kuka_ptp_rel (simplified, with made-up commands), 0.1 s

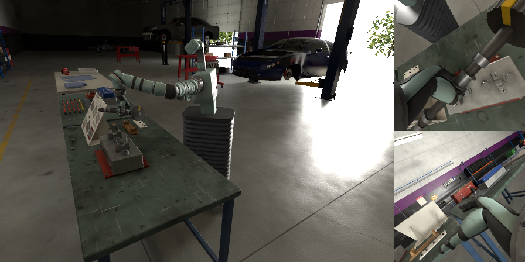R joints -7 73 -23 111 23 35 97, 403 -273 149, 21 98 -6, 98 -20 9, 81, tips 13 -10 103, 18 89 104, 3 90 105. L joints 27 92 -2 67 140 -137 -77, 386 661 274, 22 51 -83, 33 76 56, 0, tips 11 -38 100, 18 -42 103, 2 -42 103. Torso joints 228. Base. Camera -255 1703 666, 18 -91 -38, -98 -20 2

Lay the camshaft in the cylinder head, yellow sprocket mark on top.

R: PTP_REL {A1 -0.03, A2 -0.02, A3 -0.02, A4 -0.03, A5 -0.04, A6 0.06, A7 -0.03}
L: PTP_REL {A1 -2.64, A2 -0.30, A3 3.06, A4 -0.75, A5 -2.29, A6 1.09, A7 -6.54}
